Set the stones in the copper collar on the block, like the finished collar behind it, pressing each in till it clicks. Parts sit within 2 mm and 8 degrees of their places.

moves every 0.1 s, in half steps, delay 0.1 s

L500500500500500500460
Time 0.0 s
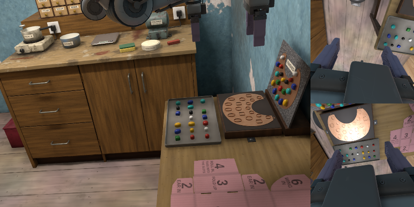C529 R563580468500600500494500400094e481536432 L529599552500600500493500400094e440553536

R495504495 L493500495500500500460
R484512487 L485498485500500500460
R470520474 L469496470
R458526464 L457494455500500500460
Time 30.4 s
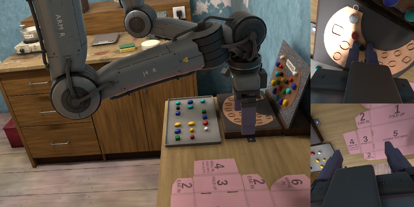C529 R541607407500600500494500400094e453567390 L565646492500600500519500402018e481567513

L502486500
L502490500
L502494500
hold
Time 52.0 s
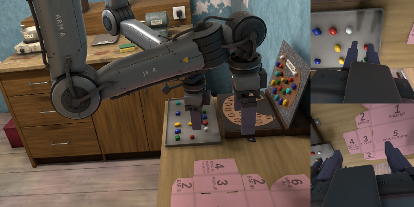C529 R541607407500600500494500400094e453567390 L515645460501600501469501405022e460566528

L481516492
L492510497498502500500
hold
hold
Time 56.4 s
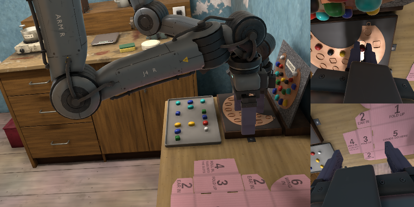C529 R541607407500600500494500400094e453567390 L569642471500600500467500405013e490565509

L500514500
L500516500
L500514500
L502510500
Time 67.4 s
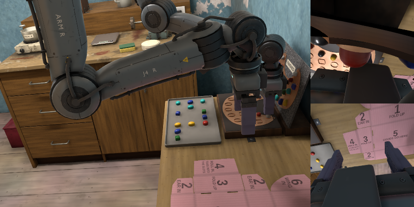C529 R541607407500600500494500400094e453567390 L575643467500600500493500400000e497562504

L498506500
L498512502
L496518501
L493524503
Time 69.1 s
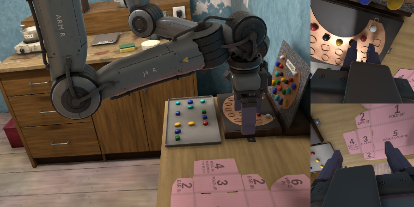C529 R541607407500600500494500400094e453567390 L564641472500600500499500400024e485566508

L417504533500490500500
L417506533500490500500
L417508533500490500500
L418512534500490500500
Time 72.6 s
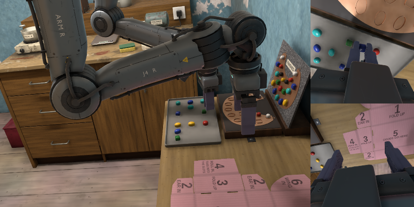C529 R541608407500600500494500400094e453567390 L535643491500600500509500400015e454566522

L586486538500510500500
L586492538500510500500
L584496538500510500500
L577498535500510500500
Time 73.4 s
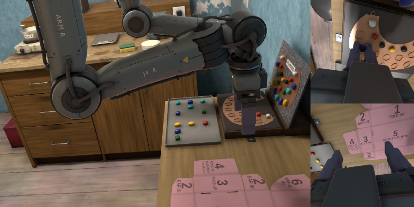C529 R541607407500600500494500400094e453567390 L567641505500600500495500400015e479567517

L511506506
hold
L500502500
hold
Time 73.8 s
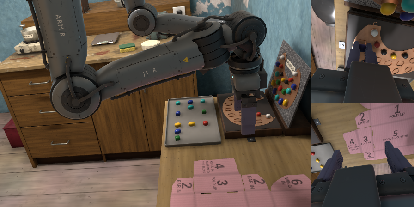C529 R541607407500600500494500400094e453567390 L570642506500600500494500400015e482567517

hold
L500506500
L498514500
L498516500
L500514500
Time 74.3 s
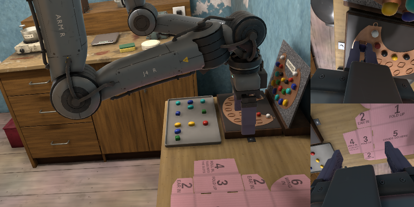C529 R541607407500600500494500400094e453567390 L570644506500600500494500400015e483567517

L500510500
L500506500500502500510
L500504500500502500505
hold
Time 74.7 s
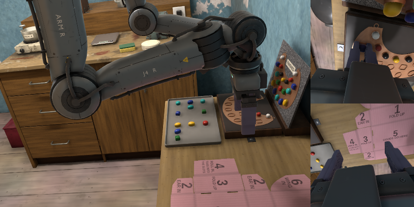C529 R541607407500600500494500400094e453567390 L570646506500600500493500400015e483567518

hold
hold
hold
L500498500
L500492500
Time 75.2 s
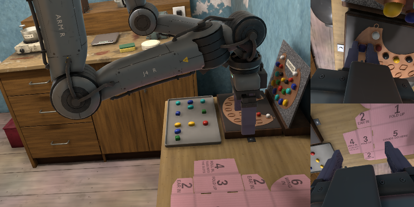C529 R541607407500600500494500400094e453567390 L570646506500600500493500400020e483567518

L500486500
L500486500
L500490500
hold
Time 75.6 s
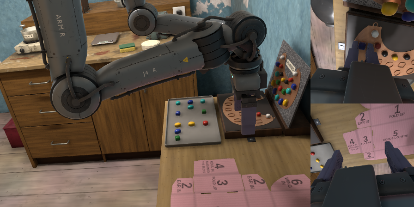C529 R541607407500600500494500400094e453567390 L570643506500600500493500400020e483567517

L500498500
L500498500500500500480
hold
hold
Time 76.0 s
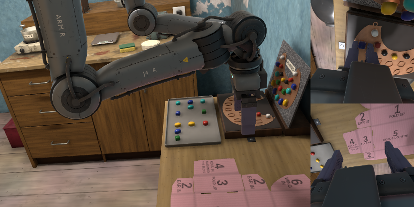C529 R541607407500600500494500400094e453567390 L570643506500600500493500400020e482567517

hold
hold
hold
L500502500
L500506500
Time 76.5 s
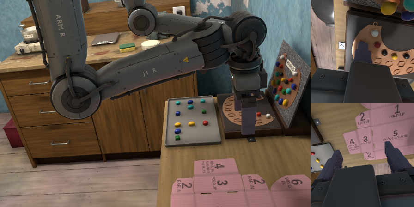C529 R541607407500600500494500400094e453567390 L570643506500600500493500400000e482567517

L498512500
L496516501
L492524501
L487532502
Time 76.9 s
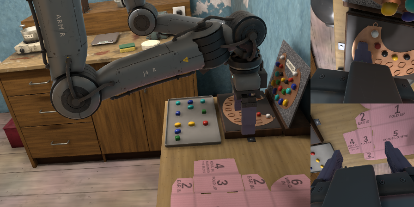C529 R541607407500600500494500400094e453567390 L570643506501600500493500400000e482567517

L487536502
L486538501
hold
hold
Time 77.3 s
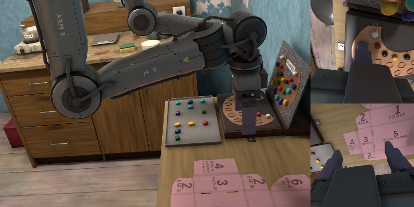C529 R542608407500600500494500400094e453567390 L570644506501600499493500400000e482567517

L494516501
L496496501502500502524
L486488497
L473484493
L452488487
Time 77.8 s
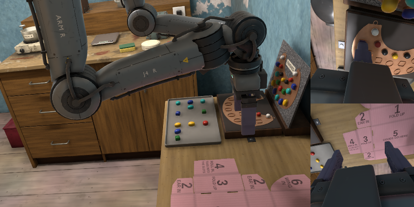C529 R541608407500600500494500400094e453568390 L568643506500600500493500400000e481567517

L432494483
L418500483
L412504482
L410508479500502500500
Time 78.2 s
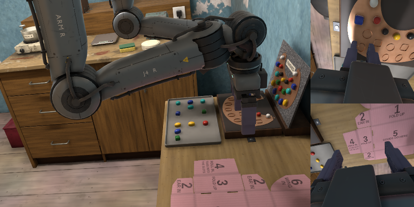C529 R541607407500600500494500400094e453567390 L552641502500600500493500400024e463567519

L413510478
L420514481
L432516485
L449520489
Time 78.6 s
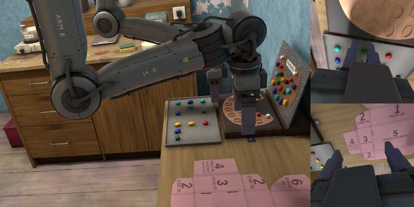C529 R541607407500600500494500400094e453567390 L535643499500600500492500400024e451566523

L465520491
L481516494500502500500
L494512499
L500506500
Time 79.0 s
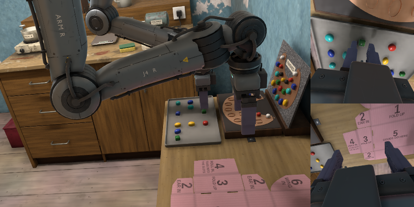C529 R541607407500600500494500400094e453567390 L527647497500600500491500400024e446564527

L500502500
hold
hold
L500508500
L500516502
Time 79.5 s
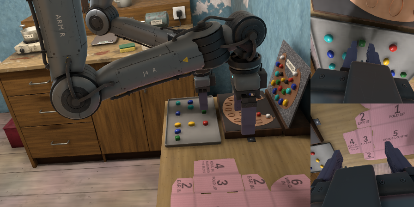C529 R541607407500600500494500400094e453567390 L527648497500600500491500400024e446564527

L500520502
L500520500
L500514498
L500508498
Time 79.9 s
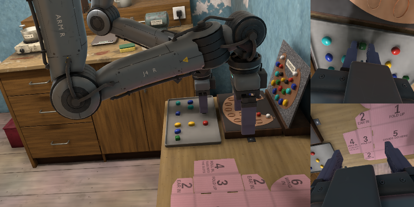C529 R541607407500600500494500400094e453567390 L527652497500600500491500400024e447564526

L500504500
hold
L502500502500500500476
hold
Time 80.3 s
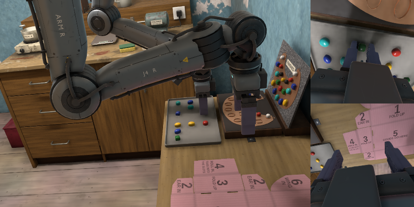C529 R541607407500600500494500400094e453567390 L527653497500600500491500400024e448564526

L500500500
hold
hold
hold
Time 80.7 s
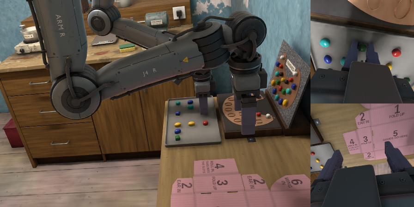C529 R541607407500600500494500400094e453567390 L527653497500600500491500400015e448564526

L500498500
L500488500
L502476500
L518462499
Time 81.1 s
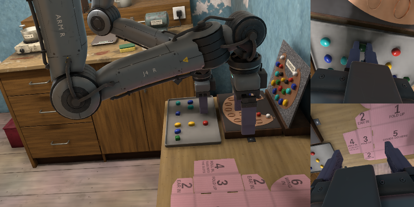C529 R541607407500600500494500400094e453567390 L527652497500600500491500400015e447564526

L540452495500498502500
L569456492
L591468490
L595482491500498500500
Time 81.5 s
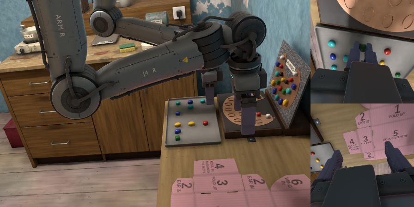C529 R541608407500600500494500400094e453567390 L535643496500600500492500400015e452566523

L585492491
L564502494
L550506495
L529506497
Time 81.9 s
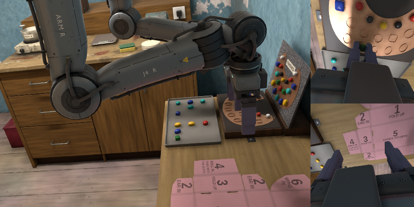C529 R541607407500600500494500400094e453567390 L553640494499600500493500400015e468568518

L514506501
hold
L500502500
hold
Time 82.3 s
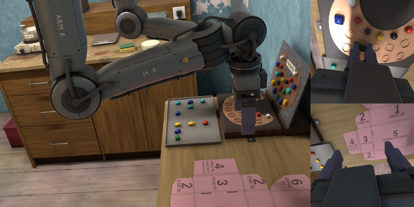C529 R541607407500600500494500400094e453567390 L558642494499600500493500400015e473568517

hold
hold
hold
L500508500
L500514500
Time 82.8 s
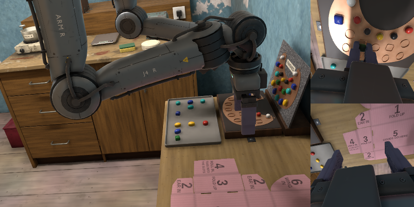C529 R541607407500600500494500400094e453567390 L558642494499600500493500400015e473568517

L500514500
L500512500
L500510500
L502506500500498498510
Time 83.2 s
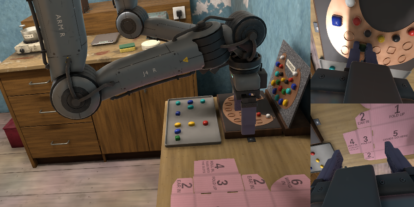C529 R541607407500600500494500400094e453567390 L558645494499600500493500400015e473568517

L500504500500498500505
L500502500500500500500
hold
hold
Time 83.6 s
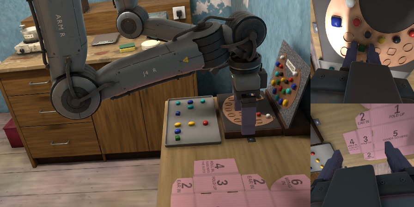C529 R541607407500600500494500400094e453567390 L558646494500600500493500400022e473568517

hold
L500498500
L500492500
L500486500
L500486500
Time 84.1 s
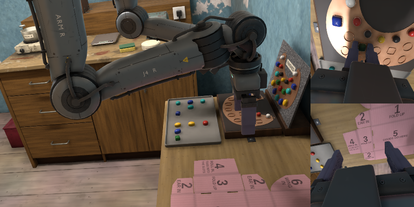C529 R541607407500600500494500400094e453567390 L558645494500600500493500400020e473568517

L500490500
hold
L500498500
L500498500500500500480
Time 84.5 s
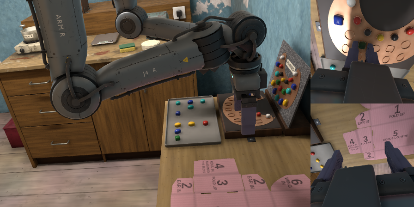C529 R541607407500600500494500400094e453567390 L558643494500600500493500400020e473568517

hold
hold
hold
hold
